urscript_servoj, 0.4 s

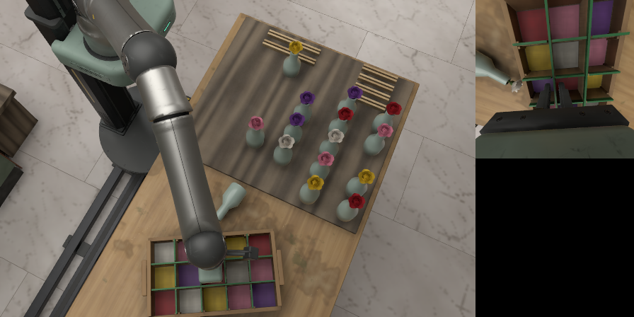R joints 30 58 -22 58 20 68 -79, 562 -437 912, 0 1 -100, 48 -88 -1, 16. Torso joints 520. Base. Camera 665 -517 1946, -14 30 -94, 91 42 0
servoj([0.5249, 1.0162, -0.3764, 1.0044, 0.3501, 1.1819, -1.3714])
rq_move(218)
set_torso([0.520])
set_base([0.000, 0.000, 0.0000])

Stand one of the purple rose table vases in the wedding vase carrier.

servoj([0.4630, 0.8294, -0.3681, 1.2160, 0.3870, 1.1241, -1.2839])
rq_move(158)
